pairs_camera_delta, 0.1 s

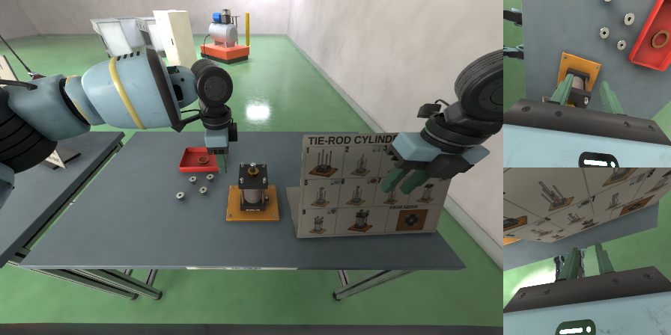R 311 41 359, -1 70 71, 100 7 -6, 30. L -80 -16 470, -1 71 71, -8 -70 71, 50. Base. Head 0 45. Camera 503, 0 -71 -71

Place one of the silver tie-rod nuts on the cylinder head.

R: position x=+0 y=+0 z=+0 rotation rx=+0.1 ry=+0.1 rz=+0.1 | L: position x=-45 y=+18 z=+33 rotation rx=+0.0 ry=-8.3 rz=-8.0 grip=-14 | base forward=+0 left=+0 turn_left=+0.0
